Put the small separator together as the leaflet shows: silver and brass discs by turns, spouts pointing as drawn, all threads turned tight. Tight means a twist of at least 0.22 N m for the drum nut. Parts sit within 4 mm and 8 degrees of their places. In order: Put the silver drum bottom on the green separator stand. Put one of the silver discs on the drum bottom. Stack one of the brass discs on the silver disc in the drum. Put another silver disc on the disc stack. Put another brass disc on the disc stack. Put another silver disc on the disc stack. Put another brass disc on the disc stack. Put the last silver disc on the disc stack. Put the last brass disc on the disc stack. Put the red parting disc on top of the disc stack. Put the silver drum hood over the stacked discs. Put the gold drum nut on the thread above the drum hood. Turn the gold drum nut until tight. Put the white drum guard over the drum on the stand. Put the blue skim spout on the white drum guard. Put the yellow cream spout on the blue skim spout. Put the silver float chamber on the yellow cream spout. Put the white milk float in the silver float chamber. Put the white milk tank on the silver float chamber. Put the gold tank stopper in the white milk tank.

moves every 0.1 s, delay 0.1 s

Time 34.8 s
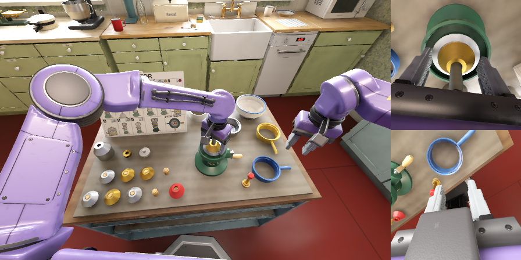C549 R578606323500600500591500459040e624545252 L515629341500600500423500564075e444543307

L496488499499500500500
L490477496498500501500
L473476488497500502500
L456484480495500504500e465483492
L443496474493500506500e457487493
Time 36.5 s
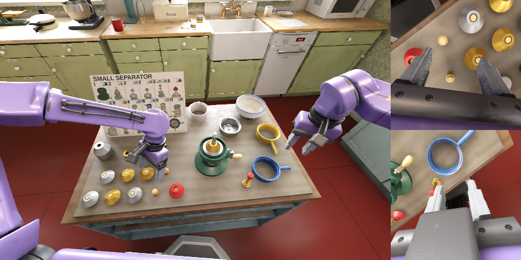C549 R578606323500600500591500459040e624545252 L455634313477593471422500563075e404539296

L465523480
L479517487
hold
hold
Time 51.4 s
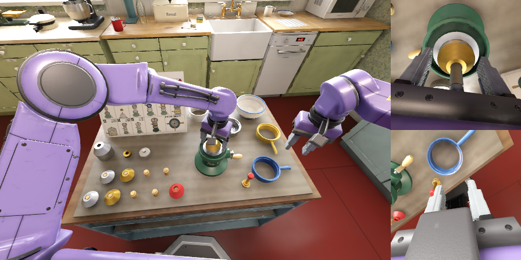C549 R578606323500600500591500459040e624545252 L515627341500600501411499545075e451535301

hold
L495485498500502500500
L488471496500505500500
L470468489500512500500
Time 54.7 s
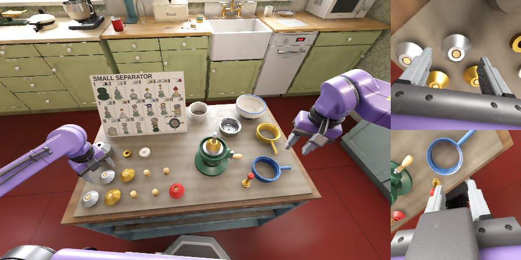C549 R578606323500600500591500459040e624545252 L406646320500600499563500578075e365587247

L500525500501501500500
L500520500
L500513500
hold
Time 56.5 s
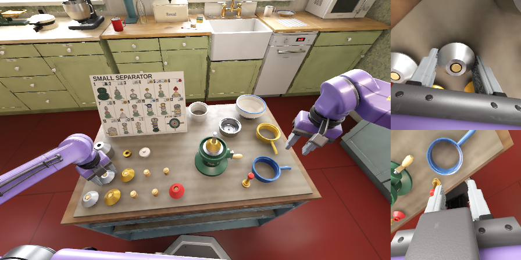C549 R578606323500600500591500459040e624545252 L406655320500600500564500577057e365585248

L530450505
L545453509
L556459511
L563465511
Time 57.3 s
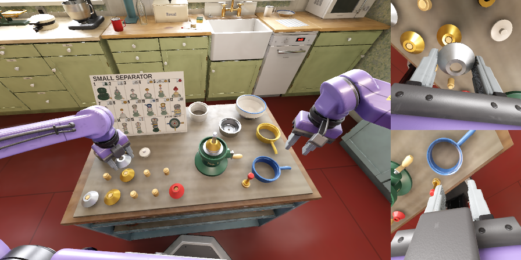C549 R578606323500600500591500459040e624545252 L432630325499600500564501577057e373554270

L571475513e551462543
L571474512e553467538
L571475512e555472534
L571474512e556476530
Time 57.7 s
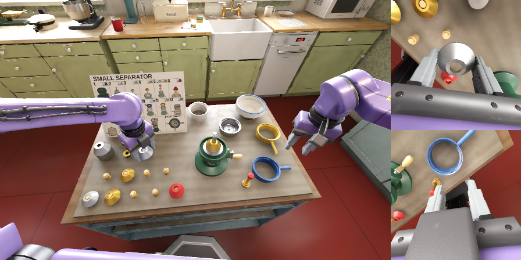C549 R578606323500600500591500459040e624545252 L454622329499600500564501577057e389540284

L571474513e557480527
L571474513e558484524
L570474513
L571475513
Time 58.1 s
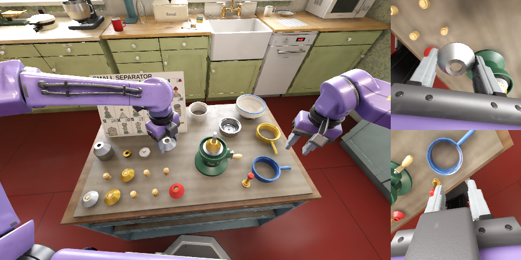C549 R578606323500600500591500459040e624545252 L476614333499600500564501577057e407533294

L571476513
L571479513
L569483513e561505512
L559494511
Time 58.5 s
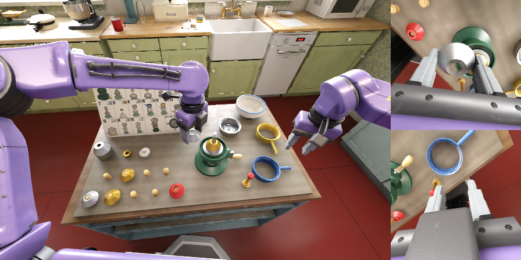C549 R578606323500600500591500459040e624545252 L498606337499600500564501577057e427530299

L546504509
L528507506
L514505504
hold
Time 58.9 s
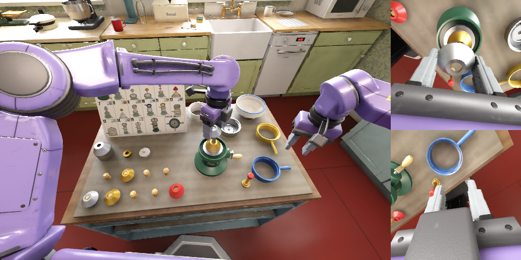C549 R578606323500600500591500459040e624545252 L514606340499600500564501577057e441533302

hold
hold
hold
L501509500
L501518500
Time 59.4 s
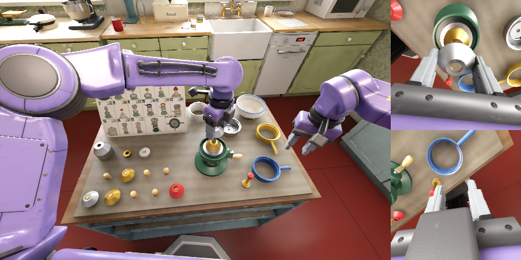C549 R578606323500600500591500459040e624545252 L515606340500600500564500577057e442534302

L501528499
L501533500
L501537500
L500539500
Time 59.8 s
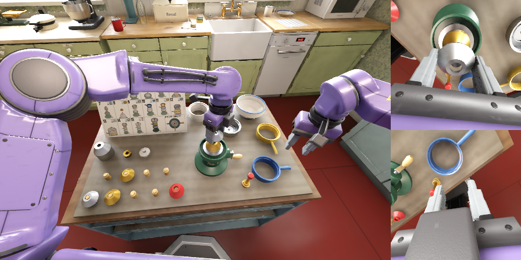C549 R578606323500600500591500459040e624545252 L516613340500600500564500577057e443536303

L500535499
L500527499500500499518e501513507
L500517500e499509505
L500508500e499505503
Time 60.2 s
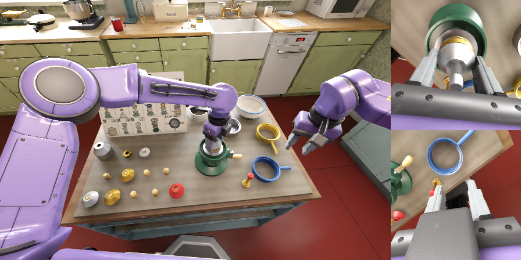C549 R578606323500600500591500459040e624545252 L516624340500600500564500577072e445541306

Le500502501
hold
hold
hold
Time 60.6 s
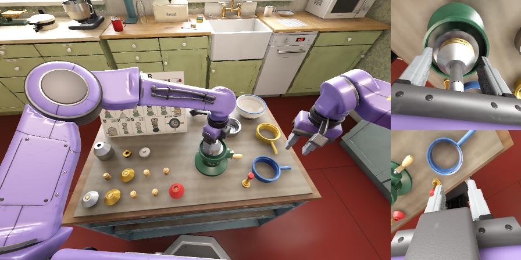C549 R578606323500600500591500459040e624545252 L516626340501600500564500577075e445542307

L498484501
L493468503
L478460509
L461463513e466485493
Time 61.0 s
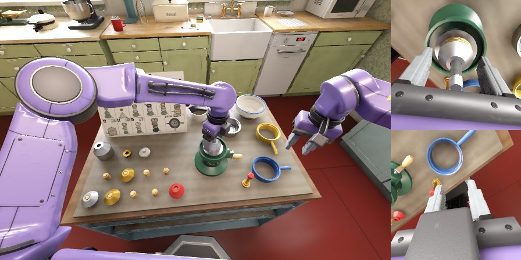C549 R578606323500600500591500459040e624545252 L515621341501600500564500577075e443540306

L444478510e452488493
L434494502e443492491
L429507493500500501500e439495488
L428515486e437499485
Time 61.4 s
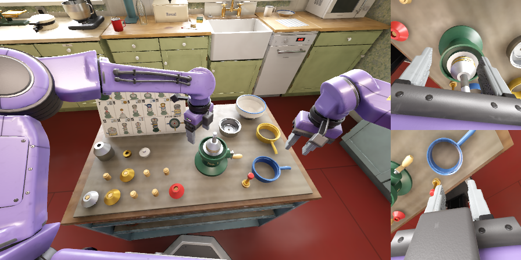C549 R578606323500600500591500459040e624545252 L498614343501600500564499577075e430536303

L429519482e438502481
L429522479e438506478
L429523478e440509474
L430523477e440514471
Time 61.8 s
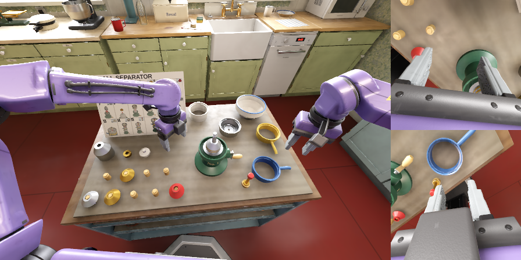C549 R578606323500600500591500459040e624545252 L475620338500600501564499577075e410536298

L430523477e441518467
L431524476e443522464
L431525476e445527460
L432527477e447533456
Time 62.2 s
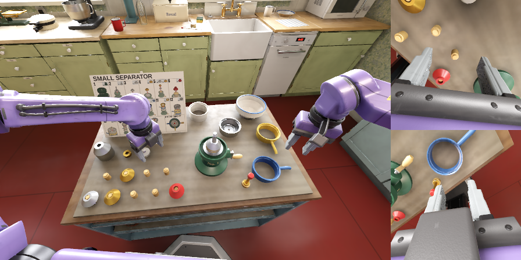C549 R578606323500600500591500459040e624545252 L453627331501600501564499577075e391541288

L433530478e451540454
L438533479e456545453
L450534482e467545462
L463533486
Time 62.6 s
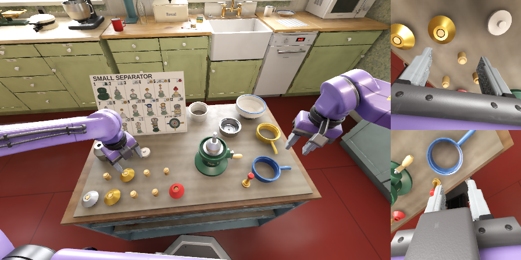C549 R579606323500600500591500459040e624545252 L433636325501600501564499577075e375552273

L478524492
L489514496
hold
hold
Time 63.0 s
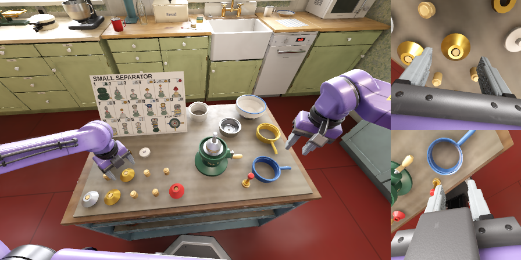C549 R578606323500600500591500459040e624545252 L426644322500600500564500577075e369562266

hold
hold
L500508500
L501516500500499500500
L501525500
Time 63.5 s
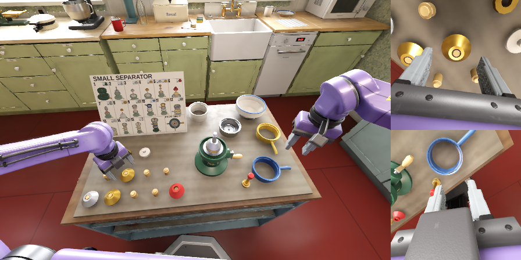C549 R578606323500600500591500459040e624545252 L426645322500600500564500577075e369562266

L501528500
L500527500
L500523500
L500515500
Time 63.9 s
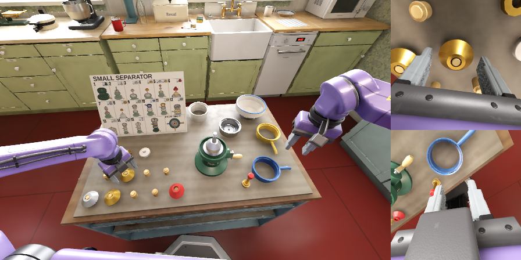C549 R578606323500600500591500459040e624545252 L426653322500600500563500578075e371562269

hold
hold
L500500500500500500460
L500500500500500500460
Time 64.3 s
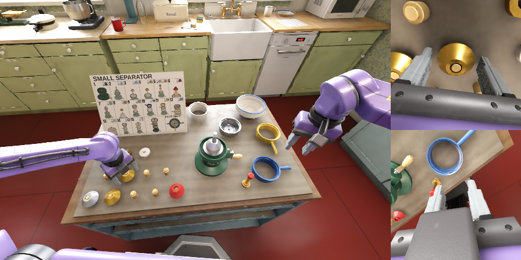C549 R578606323500600500591500459040e624545252 L426656322500600500563500578074e371562271

L500500500500500500460
L500500500500500500490
L500500500500500500490
L500500499500500500490
hold
hold
L500500500
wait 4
L500485500
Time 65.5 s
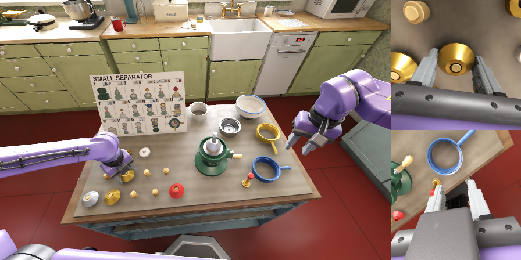C549 R578606323500600500591500459040e624545252 L426656322500600500563500578057e371562271

L502469500
L509452502e498491490
L518444503
L532445506
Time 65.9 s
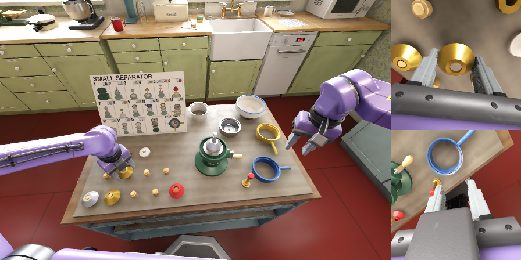C549 R579606323500600500591500459040e624545252 L427646322500600501563500578057e370561269

L543450509
L553457511
L559462512
L563467512e547463537
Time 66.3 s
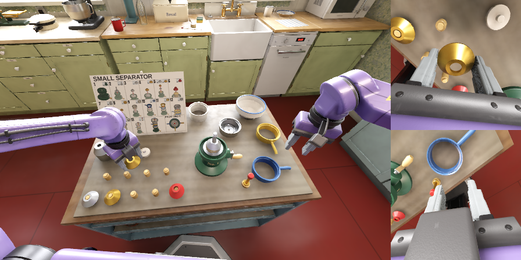C549 R578606323500600500591500459040e624545252 L440631325499600500563500578057e377549274

L565470513e550469535
L566472513e552474533
L567473513e553477530
L567474513e554480527
